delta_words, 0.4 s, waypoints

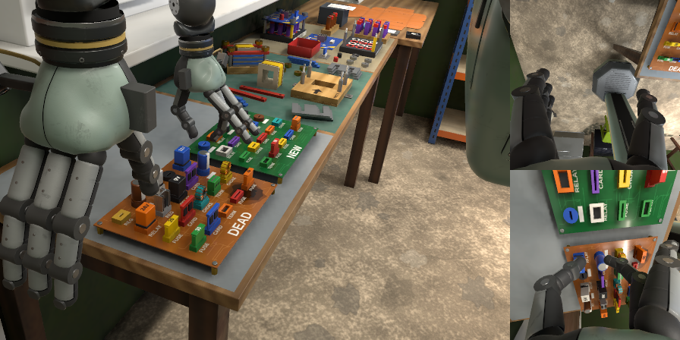R -66 399 809, 11 99 -5, 92 -12 -38, 27, tips 0 -23 144, 23 96 135, 0 21 147, -23 100 131. L -111 254 327, 0 100 0, 36 0 93, 126, tips 0 76 145, 23 -74 147, 0 -74 147, -23 -74 147. Base. Camera 471, 4 51 86, 100 -8 0

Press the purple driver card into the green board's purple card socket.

R left 13 down 15 near 73 tipright 1 open 1t500499500i500504496m500500500r500502499 L down 1 tipaway 0 B500500500
